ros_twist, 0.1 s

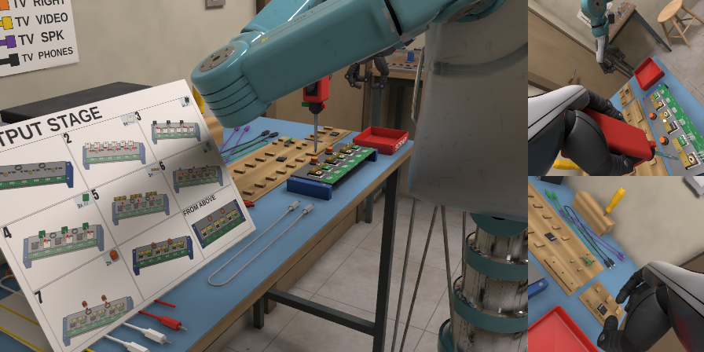R 470 -308 145, 1 0 -100, 95 32 1, 12, tips 17 28 106, 18 66 107, 6 43 74. L 390 28 235, 20 0 -98, -38 92 -8, 35, tips 7 -15 123, 26 -62 125, 6 -67 126. Base. Camera -214 893 453, 61 -70 -37, -76 -65 -1

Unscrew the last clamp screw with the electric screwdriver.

right_twist: {linear: {x: -0.062, y: 0.199, z: -0.090}, angular: {x: -0.01, y: -0.06, z: -0.23}}
right_gripper: {position: 0.011}
right_thumb: {thumb_x: 0.000, thumb_y: 0.000, thumb_z: 0.000}
right_index: {index_x: 0.000, index_y: 0.000, index_z: 0.000}
right_middle: {middle_x: 0.000, middle_y: 0.000, middle_z: 0.000}
left_twist: {linear: {x: -0.052, y: 0.211, z: 0.010}, angular: {x: 0.05, y: 0.05, z: -0.15}}
left_gripper: {position: 0.020}
left_thumb: {thumb_x: 0.000, thumb_y: 0.000, thumb_z: 0.000}
left_index: {index_x: 0.000, index_y: 0.000, index_z: 0.000}
left_middle: {middle_x: 0.000, middle_y: 0.000, middle_z: 0.000}
cmd_vel: {linear: {x: 0.000, y: 0.000}, angular: {z: 0.00}}
